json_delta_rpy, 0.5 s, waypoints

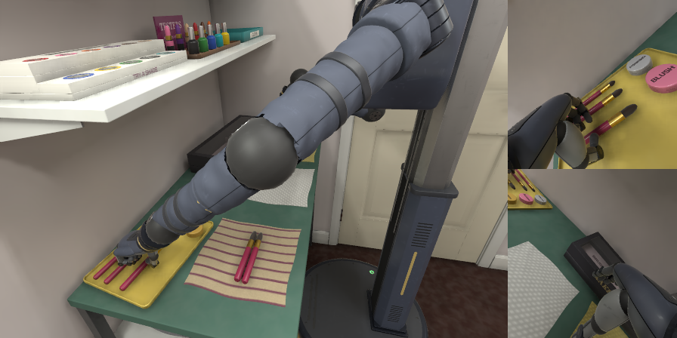R 384 -192 614, 0 0 -100, 99 16 0, 96, tips 15 -12 123, 21 106 124, 4 106 125, -13 107 122, -28 104 102. L 617 377 476, 15 -2 -99, -98 16 -15, 10, tips 18 -29 106, 17 -65 108, 7 -43 74, -10 -41 66, -21 -39 59. Base. Camera 184 770 1021, 24 -83 -50, -97 -25 -6

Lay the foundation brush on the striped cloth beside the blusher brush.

{"right": {"position": {"x": -0.1, "y": 0.0, "z": -0.1}, "thumb": {"thumb_x": 0.0, "thumb_y": 0.1, "thumb_z": 0.0}, "index": {"index_x": 0.0, "index_y": -0.1, "index_z": 0.0}, "ring": {"ring_x": 0.0, "ring_y": -0.1, "ring_z": 0.0}}, "left": {"position": {"x": -3.4, "y": -0.6, "z": -7.8}, "rotation": {"roll": 0.3, "pitch": 2.9, "yaw": 0.6}, "grip": 0.11, "thumb": {"thumb_x": -0.1, "thumb_y": 0.3, "thumb_z": 0.5}, "index": {"index_x": -0.1, "index_y": 0.1, "index_z": -0.1}, "middle": {"middle_x": 0.0, "middle_y": -0.1, "middle_z": 0.2}, "ring": {"ring_x": 0.0, "ring_y": -0.4, "ring_z": -0.6}, "little": {"little_x": 0.9, "little_y": 0.1, "little_z": -0.2}}}
